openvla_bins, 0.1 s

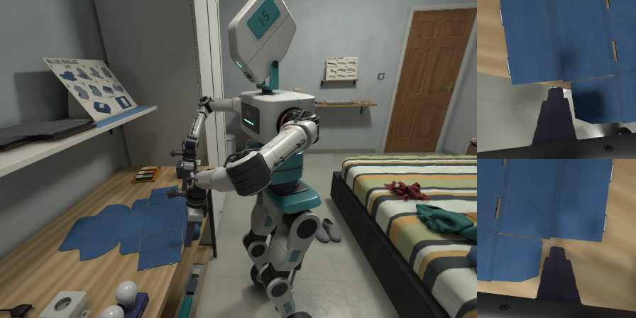R -295 160 1243, -22 93 30, -25 -35 90, 0. L -188 311 852, -22 93 30, -25 -35 90, 0. Base. Camera 616, -3 -93 -37

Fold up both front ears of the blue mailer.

128 128 128 128 128 128 0 128 128 128 128 128 128 1 128 128 128
